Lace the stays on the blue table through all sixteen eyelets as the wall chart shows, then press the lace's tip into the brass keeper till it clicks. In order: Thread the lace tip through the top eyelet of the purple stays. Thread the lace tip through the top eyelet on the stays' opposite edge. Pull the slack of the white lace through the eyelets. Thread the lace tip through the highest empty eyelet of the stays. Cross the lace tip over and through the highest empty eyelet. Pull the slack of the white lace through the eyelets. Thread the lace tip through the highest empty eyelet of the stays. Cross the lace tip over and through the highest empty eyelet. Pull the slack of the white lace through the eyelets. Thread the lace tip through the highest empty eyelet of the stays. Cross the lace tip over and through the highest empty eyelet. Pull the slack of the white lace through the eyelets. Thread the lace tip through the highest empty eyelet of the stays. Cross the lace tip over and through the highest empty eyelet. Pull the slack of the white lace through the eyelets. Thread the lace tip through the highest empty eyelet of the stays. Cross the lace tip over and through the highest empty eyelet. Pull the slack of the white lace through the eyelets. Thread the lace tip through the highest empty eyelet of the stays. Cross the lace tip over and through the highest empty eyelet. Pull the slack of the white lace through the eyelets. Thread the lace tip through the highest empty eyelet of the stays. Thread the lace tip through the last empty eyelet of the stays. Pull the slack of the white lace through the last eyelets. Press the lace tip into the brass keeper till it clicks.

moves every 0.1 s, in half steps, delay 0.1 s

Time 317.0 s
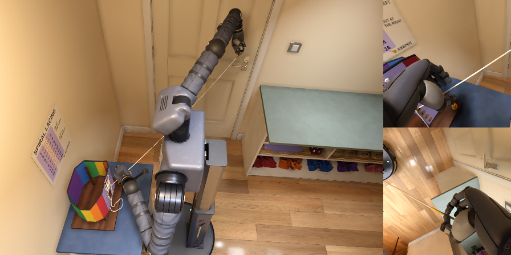C552 R594746576547556431492580560000t518538606i519552608m507544565r490543558l478541552e546700524 L439846436501589545571531437027t515474624i521432625m504433625r488432622l472430609e490819327

hold
hold
L500500500t500497500i500504500m500504500r500505500l500504500
Lt500496500i500505500m500505500r500506500l500505500
Lt500496500i500505500m500505500r500506500l500506500
Lt500496500i500505500m500505500r500506500l500506500
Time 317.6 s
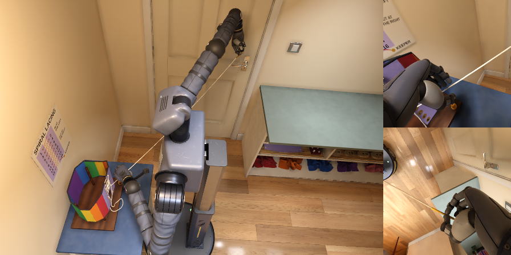C552 R594746576547556431492580560000t518538606i519552608m507544565r490543558l478541552e546700524 L439848437500589545571532437021t515472624i521436625m504436625r488436622l472433610e491820328

Lt500497500i500505500m500505500r500506500l500506500
Lt500497500i500505500m500505500r500506500l500506500
Lt500496500i500505500m500505500r500506500l500506500
Lt500496500i500505500m500505500r500505499l500506500
Lt500496500i500506500m500505500r500506499l500506500
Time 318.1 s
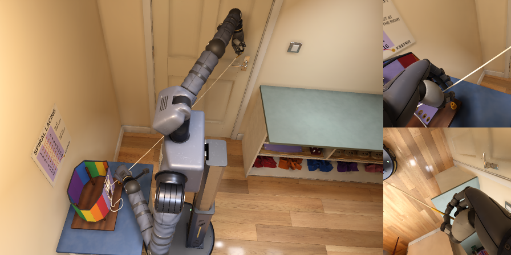C552 R594746576547556431492580560000t518538606i519552608m507544565r490543558l478541552e546701524 L439848437500589545571532437008t515467624i521443626m504444625r488445622l472443610e491820328

Lt500496500i500506500m500505500r500505500l501506500
Lt500496500i500506499m500506500r500504500
Lt499496500i500505498
Lt499495500i500504499m500503500
Lt500494500
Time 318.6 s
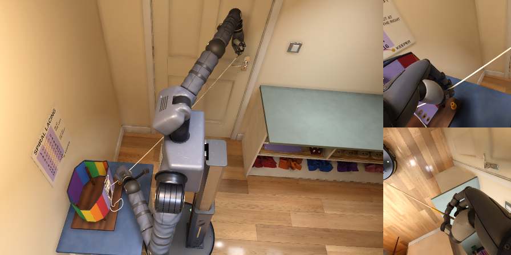C552 R594746576547556431492580560000t518538606i519552608m507544565r490543558l478541552e546701524 L439848437500589545571532437000t515462625i521451625m504452626r488453622l473450610e491820328

Lt500493499
Lt500493499
Lt500495498i499502499m500502499
R475522490491496511500t499503498m500500499e497494498 L501474496505502494500t501491496i499505498m500503498
R437554477479492527500e501496496 L506436489512506484500t501487495i499508497m501504497
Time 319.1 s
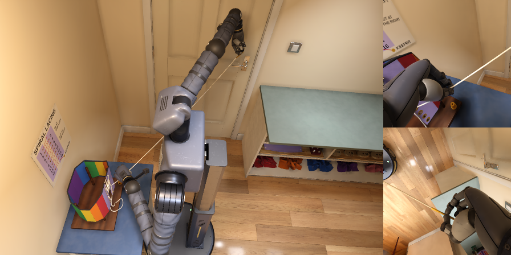C552 R593746576547556431492580559000t518538606i519552608m507544565r490543558l478541552e546701524 L439848437500589545571531437000t515459625i521450625m504452626r488453621l473451610e491820328

R413576465472490536500e505502496 L505410486516508477500t501487495m501504498
R404582464469488540500 L507404485517510475500
R404582464469488540500 L508402486518510473500
R406584465469490540500 L508402486518510473500
R407584463468490538500e508540519 L510402487518510473500
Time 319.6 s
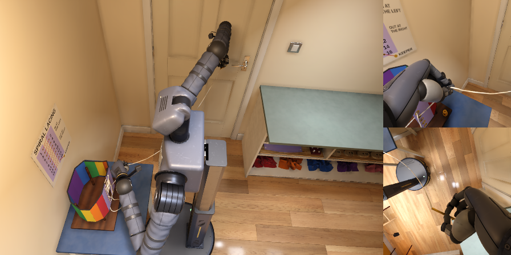C552 R569766567537550422459584535000t517538606i519552608m507544564r490543558l478541552e548702524 L442823434522579557573525436000t514456624i522450626m504454625r488453622l473451610e480815320

R407584463468488538500e504548524 L508402486517508475500
R406582465469488540500e505556526 L507400485517508475500
R404582464471490538500e502562527 L503398480517510478500
R402576460475490536500e500556523 L502392471516510479500
R400566453481488531500e509550512 L501384463518510481500
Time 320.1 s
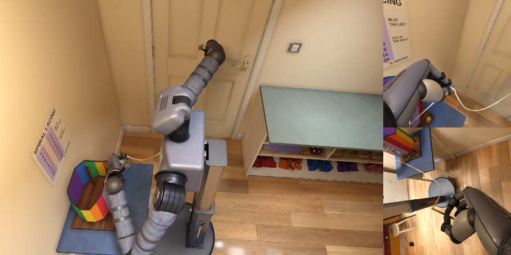C552 R544788557530538412429570506000t517538606i519552608m507544564r490543558l478541552e550716530 L444796430543563565572520434000t515456624i522450626m504454625r488452622l473451610e469808316

R399548442493486522500e519526495 L500380457518508483500
R397530430505484516500 L500378454518508483500
R396514422514482511500 L501378453517510485500
R391508418521482509500 L500376452517510485500
R391506418524482506500 L498376453517510485500
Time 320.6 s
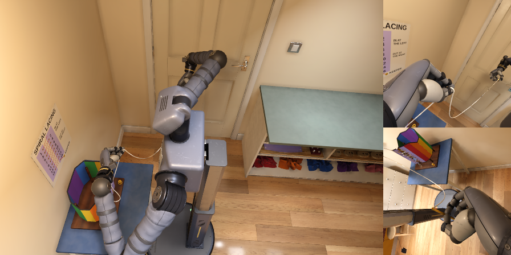C552 R516798540537543418419558493000t517538606i519552608m507544564r490543558l478541552e552720530 L444764419556545569570519431000t515456624i522450626m504453626r487451622l473451610e459798310

R391506418524484506500 L499378456518510483500
R391508418522484507500 L499378459518508483500
R391508418522482507500 L500378457517508485500
R391508418522482507500 L499378456517510485500
R393508417522484507500 L499378456518510483500
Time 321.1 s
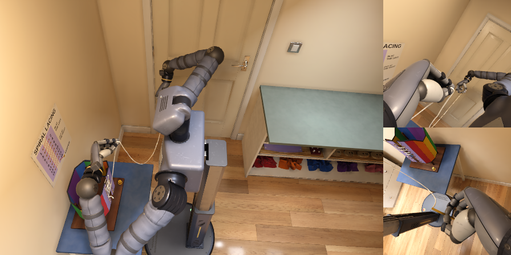C552 R487801519547560436417555490000t517538606i519552608m507544564r490543558l478541552e548716531 L444731407566527570567520429000t515456624i522450626m504453626r487452622l473451610e449788308

R418504436516488505500 L499410466514508488500
R462502471 L499458484
L502490497
hold
hold
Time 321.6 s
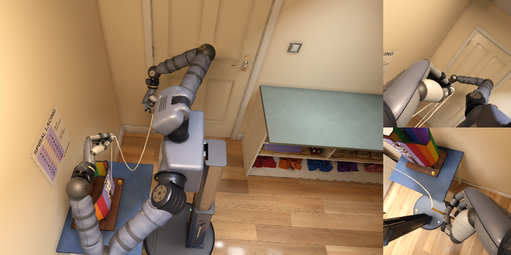C552 R473802509550567445416554489000t517538606i519552608m507544564r490543558l478541552e538717537 L444715401571516569565521427000t515456624i522450626m504454626r488452622l473451610e442781310

hold
hold
L494502501
L497502500
hold
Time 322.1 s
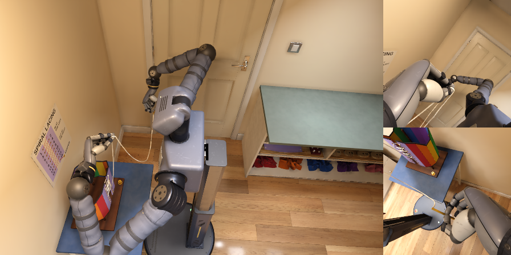C552 R473802509550567445416553489000t517538606i519552608m507544564r490543558l478541552e539717537 L444715401571516569565521427000t515456624i522450626m504454626r488453622l473451610e442781310

hold
hold
hold
R498500499
hold
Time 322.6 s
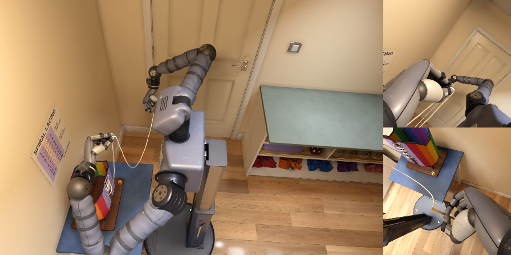C552 R474802509550567445416553489000t517538606i519552608m507544564r490543558l478541552e539717537 L444715401571517569565521428000t515456624i522450626m504454626r488453622l473451610e443781310

hold
hold
hold
hold
L501494498
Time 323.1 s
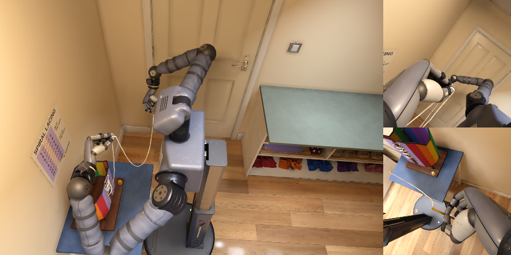C552 R474802509550567445416553489000t517538606i519552608m507544564r490543558l478541552e538717537 L444715401571517569565521427000t515456624i522450626m504454626r488453622l473451610e443781310

L501490498
L501488498
L504488498
L504488498
L501488498
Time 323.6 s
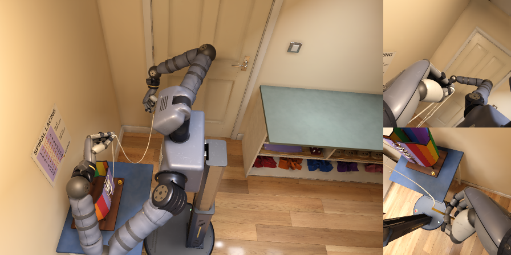C552 R474802509550567445416553489000t517538606i519552608m507544564r490543558l478541552e538717537 L444713401571517569565521427000t515456624i522450626m504454626r488453622l473451610e441780310

L501488498
L501488498
L502488497
L502488497
L504488498
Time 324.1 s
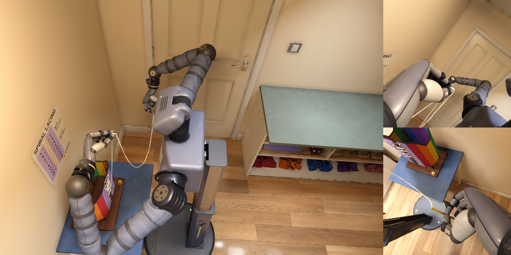C552 R474802509550567445416553489000t517538606i519552608m507544564r490543558l478541552e538717537 L445710400571517569565521427000t515456624i522450626m504454626r488453622l473451610e440777310

L503488500
L501488498
L501488498
L504488498
L501500498
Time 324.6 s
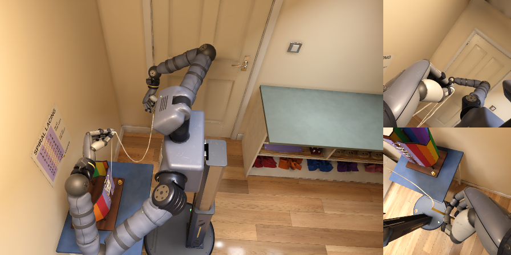C552 R473802509550567445416553489000t517538606i519552608m507544564r490543558l478541552e538717537 L445707400571517569565521427000t515456624i522450626m504454626r488452622l473451610e439775310

Rt501503499
hold
hold
hold
hold
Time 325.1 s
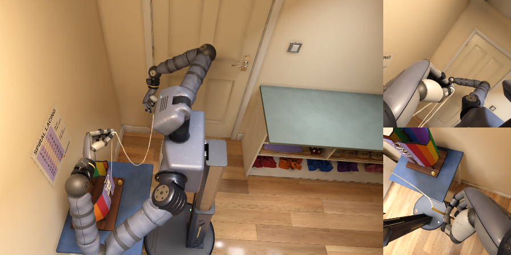C552 R474802509550567445416553489000t518538606i519552608m507544564r490543558l478541552e538717537 L445707400571516569565522428000t515456624i522450626m504454626r488452622l473451610e439775310

hold
hold
hold
hold
hold
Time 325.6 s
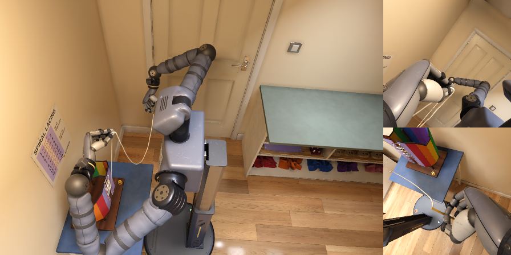C552 R474802509550567445416553489000t518538606i519552608m507544564r490543558l478541552e538717537 L445707400571517569565521427000t515456624i522450626m504454626r488452622l473451610e439775309

hold
hold
R456502466509492502500 L491540483482496507500
R411506431518484503500 L480580467465492513500
R389508411522480504500 L472598458457490517500
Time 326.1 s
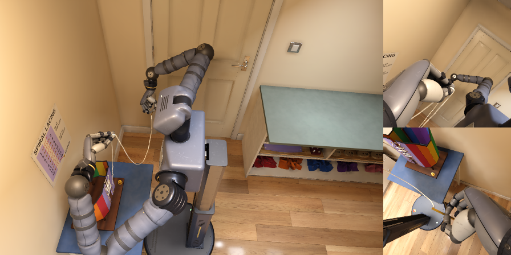C552 R468802505551570450416553488000t518538606i519552608m507544564r490543558l478541552e536718539 L444713398569525568566518427000t515456624i522450626m504454626r488453622l473451610e440775308

R387508410522482507500 L470600457455492516500
R393508412518480509500 L473600459455492516500
R407506415515476509500 L477598464454492517500
R427500415509470512500 L480596467455492518500
R445496411502464514500 L480598464455492518500
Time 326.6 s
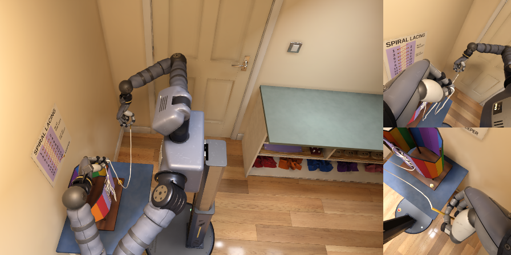C552 R441805483554580473416550479000t518538606i519552608m507544564r490543558l478541552e503742549 L437741387557560556571498430000t515456624i522450626m504454626r488453622l473451610e450772295

R458496407497458518500e401566474 L480600464458492518500
R468494404494454518500e406556465 L485604468461496521500
R471492407492454517500e409552457 L494610478472504524500
R473494408492454517500e413548453 L503612490479512527500
R474494409492452517500 L511618499486518527500
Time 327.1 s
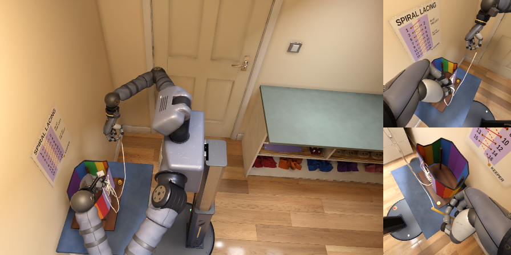C552 R430803459549587491425537445000t518538606i519552608m507544564r490543558l478541552e476762541 L432770379542584534574490433000t515456624i522450626m504454626r488453621l473451610e460772288

R473494408492452517500 L517620501491522528500
R473494408491452515500 L519622502492524529500
R473492408489454517500 L519624502494526531500i498507497m500503498
R474492409491454518500 L520624503495526529500t501499499i499499500m499494501r499492501l498494501
R474494409492452517500 L520624503494526528500t500517501i501484501m499479501r499481502l497480502
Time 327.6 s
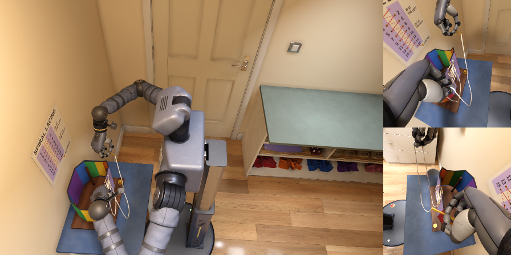C552 R422802435537593503452522415000t518538606i519552608m507544564r490543558l478541552e454771524 L436803378524595519559502419000t515456624i522449626m504453625r488453622l473450610e476781285

R474494409491452515500 L520622503492526529500t500529501i502474500m499469502r499471501l499473500
R473494411491454515500 L520624503494526531500t500527501i499476500m501479500r501480499
R473494411491454518500 L522624502495524529500i498485499m501489498r501491498l502491499
R477492416492456517500 L522616502495524526500m501495498r501494499l502493499
R488496447494472511500 L514572501497516518500l501495499
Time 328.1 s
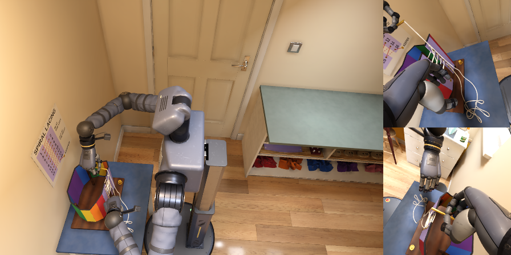C552 R414800411519598509491511401000t518538606i519552608m507544564r490543558l478541552e437774502 L440836379502599511536509407047t515485625i521421626m504424626r487425622l472422610e490787285

R495498484 L504526501
hold
hold
hold
hold
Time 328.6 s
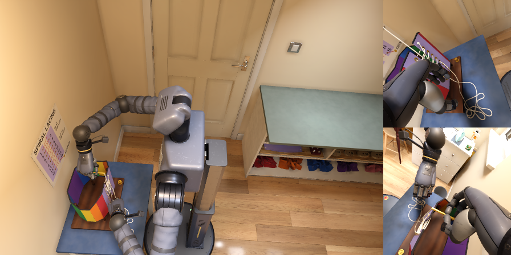C552 R413800407516598508498509400000t518538606i519552608m507544564r490543558l478541552e434774496 L441843379497599510531510406050t515486625i521420626m504421625r488420622l472418609e493789286

L500498497
L501496498
R500500500
hold
hold
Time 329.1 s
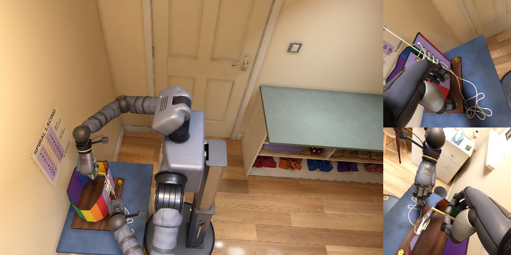C552 R413800407516598508498509400000t518538606i519552608m507544564r490543558l478541552e434774496 L442842379497599510531510406050t515486625i521420626m504421625r488420622l472418609e493788286

hold
hold
Lt500502500i500498500m500502499
Lt500509501i498490501m500516491r500509498l501504500
Lt500518501i496484501m501531474r501527483l504524495
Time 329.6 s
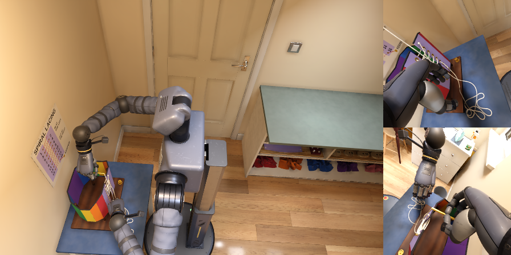C552 R412800407516598508498509400000t518538606i519552608m507544564r490543558l478541552e434774496 L442842379497599510531510406051t515487625i521419626m504423624r488421622l472418609e493788286

Lt500521499i495479498m502530458r502538459l506538478
Lt500516497i496485497m502517466r502527454l505535458
Lm501504479l504516459
Lm500501491l501503478
Li500499500m500500495r500500497l500500494
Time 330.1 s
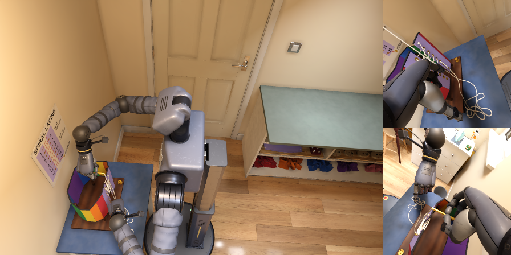C552 R412800407516598508498509400000t518538606i519552608m507544564r490543558l478541552e434774496 L442842379497599510531510406070t515511623i515395624m506456577r490461571l479462565e493788286

Lm500500498r500500498l500500498
Lr500500498
L499492502502492494500t500487501i500507501r500499496l500499497
L498478506504478478500t500484500i500512501r500499497
L495468509509468466500t500485495i500511500l500500499
L494464511509464462500t500487488i500507498
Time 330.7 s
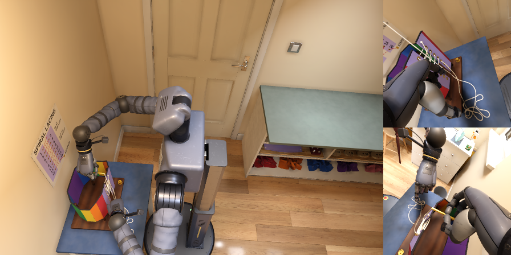C552 R413800407516598508498509400000t518538606i519552608m507544564r490543558l478541552e434774496 L442840379503599512539509408056t515501624i515404626m506456574r490460566l479461560e493789286

L496464512511462460500t501488485i500509488
L496462512511462460500t502489488i501512482
L495464509509464462500t501488494i501510485
L497464508509464462500t501488498i501509494
L498466509511462460500t501489499i501510499e500512510
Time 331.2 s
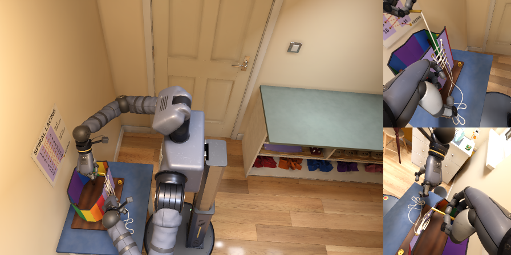C552 R412800407516598508498509400000t518538606i519552608m507544564r490543558l478541552e434774496 L441830383532591527569497427026t516480607i516422609m506456574r490460566l479461560e490792288

L498466509511462460500t501494500i502512500
L500466510509464462500i501505500
L498466509509464462500t500498500i500505500
L498466509511462460500t499505499i500502499
L500466510511462460500t500503500i500503500
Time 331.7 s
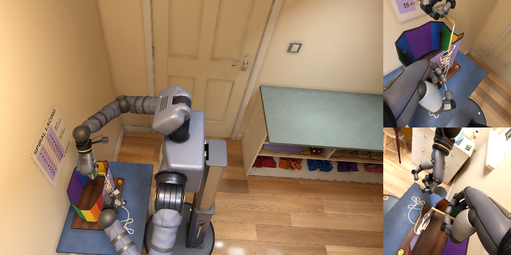C552 R413800407516598508498509400000t518538606i519552608m507544564r490543558l478541552e434774496 L442820386549573548585475453009t517470607i518435608m506456574r490460566l479461560e490794290

L503468510509464462500t500498500
L501468508509464462500t500496500
L501468508511464460500t500500499i500502499
L500468510512464461500t501498499i501504499m500500499r500500499l500500499
L497474510515464461500t501500500i500501500m500500501r499500500l501500500
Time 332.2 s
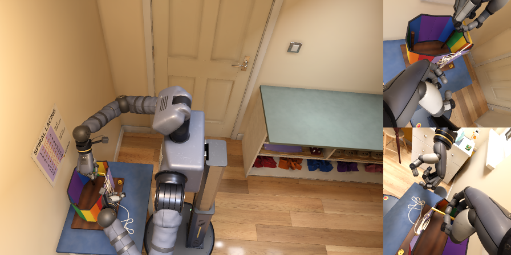C552 R413800407516598508498509400000t518538606i519552608m507544564r490543558l478541552e434774496 L442811389550549571582447479008t517470606i518438608m506457574r490460566l479461560e491795291

L491480511518466461500t500497499i500502499m500500499r500500499l500500499
L485488513524470463500t500499500i500498500m500500501r500500501l500500501
L479496514527472465500t500500501
L478500516530472465500
L477500517531470466500e530534533
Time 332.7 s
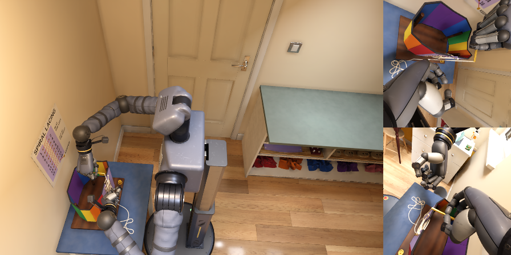C552 R413800407516598508498509400000t518538606i519552608m507544564r490543558l478541552e434774496 L438805393538518591564424488005t518468606i518438607m506457574r490460566l479461560e495799294

L477502517531470466500
L477502517531472466500
L477502520531472466500
L477500520531470466500
L480500520530470465500
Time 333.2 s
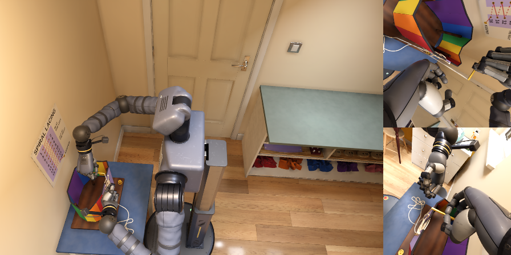C552 R413800407516598508498509400000t518538606i519552608m507544564r490543558l478541552e434774496 L431804398512482598541412478006t518468607i518438608m506457575r490460567l479461560e502807303

L480498520530472465500
L478498521531472466500
L478498521531472466500
L482498517526476472500
L490500510514488485500
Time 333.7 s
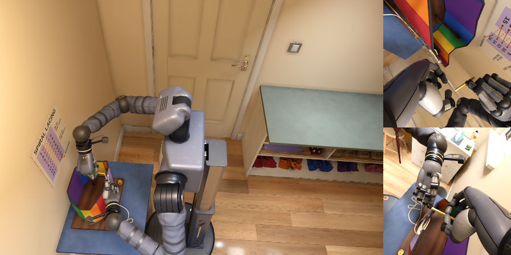C552 R413800407516598508498509400000t518538606i519552608m507544564r490543558l478541552e434774496 L424802403477457587520410461006t518468607i518438608m506457575r490460567l479461560e510814315

L498500503504496495500
hold
hold
L499490512498498486500
L497480523497496475500
